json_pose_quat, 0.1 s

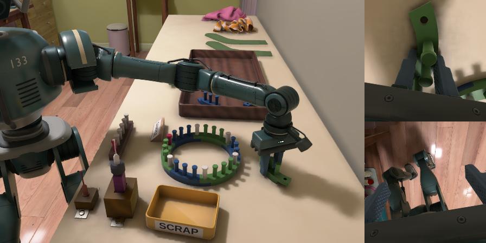R 294 -252 227, 0 0 -100, -28 -96 0, 110. L 475 603 15, 0 0 -100, -14 -99 0, 25. Base. Camera 944 108 554, -77 38 -52, 44 90 0
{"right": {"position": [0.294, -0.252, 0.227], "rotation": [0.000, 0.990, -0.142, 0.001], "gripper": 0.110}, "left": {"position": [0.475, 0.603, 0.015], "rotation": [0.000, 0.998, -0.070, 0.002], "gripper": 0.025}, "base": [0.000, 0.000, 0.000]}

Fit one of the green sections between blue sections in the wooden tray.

{"left": {"position": [0.476, 0.603, 0.020], "gripper": 0.000}}
